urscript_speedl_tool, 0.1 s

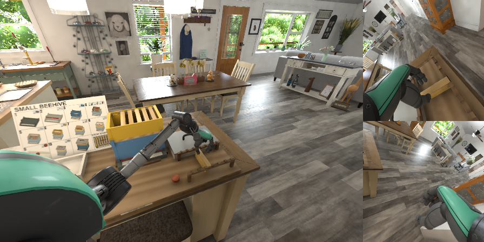R 535 152 10, 0 100 0, 52 0 85, 34, tips 15 22 124, 21 72 125, 4 72 125, -13 72 122, -27 74 109. L 102 485 505, 0 100 -1, -93 0 -36, 32, tips 15 -23 124, 23 -70 126, 6 -70 126, -10 -40 66, -21 -39 60. Base. Head 31 32. Camera 1502, 0 53 85, 100 0 0

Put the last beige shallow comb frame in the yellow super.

speedl(in_tool([0.000, 0.000, 0.000, 0.00, 0.00, 0.00]), a=5) # right
rq_move(164) # right
set_thumb([0.000, 0.000, 0.000]) # right
set_index([0.000, 0.000, 0.000]) # right
set_middle([0.000, 0.000, 0.000]) # right
set_ring([0.000, 0.000, 0.000]) # right
set_little([0.000, 0.000, 0.000]) # right
speedl(in_tool([0.001, 0.010, 0.087, 0.00, 0.00, 0.00]), a=5) # left
rq_move(171) # left
set_thumb([0.000, 0.000, 0.000]) # left
set_index([0.000, 0.000, 0.000]) # left
set_middle([0.000, 0.000, 0.000]) # left
set_ring([0.000, 0.000, 0.000]) # left
set_little([0.000, 0.000, 0.000]) # left
set_base([0.000, 0.000, 0.00])
set_head([0.00, 0.00])
